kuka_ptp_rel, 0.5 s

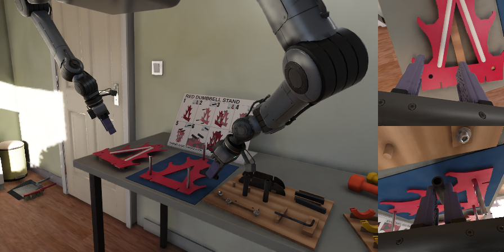R joints -7 38 -35 95 -46 -23 2, 272 -142 56, 7 52 -85, -99 12 0, 15. L joints 47 79 -121 116 8 -25 -113, 255 354 127, 38 -18 -91, -43 -90 0, 52. Torso joints 651. Base. Camera -415 -477 400, 82 52 -24, 54 -84 4

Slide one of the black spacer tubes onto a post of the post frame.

R: PTP_REL {A1 -1.68, A2 4.43, A3 4.65, A4 13.61, A5 -7.69, A6 -3.55, A7 11.32}
R: GRIP(10.0)
L: PTP_REL {A1 -0.06, A2 -0.05, A3 -0.03, A4 -0.08, A5 0.08, A6 0.03, A7 -0.01}
